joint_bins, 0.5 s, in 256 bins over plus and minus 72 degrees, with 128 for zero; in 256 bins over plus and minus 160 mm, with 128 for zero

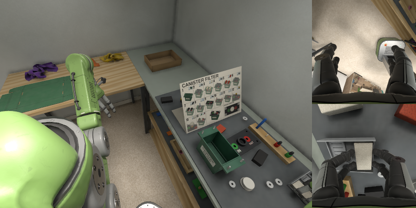R joints 33 3 57 47 137 124 -36, 500 -475 842, 9 -6 -99, -76 64 -11, 40, tips 18 -29 146, 18 28 146, -18 28 146, -18 -29 146. L joints 46 -9 96 30 107 162 152, 383 506 987, 0 0 -100, 0 -100 0, 126, tips 18 74 147, 18 -74 147, -18 -74 147, -18 74 147. Torso joints 681. Base. Camera 103 36 1526, 60 31 -74, 46 -89 0

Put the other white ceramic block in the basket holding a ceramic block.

129 130 140 124 118 144 121 97 128 124 128 128 134 128 128 133 128 128 123 128 128 128 128 128 128 128 128 255 128 128 128 128 128 128 128 128 128 128 128 128 128 128 128 128
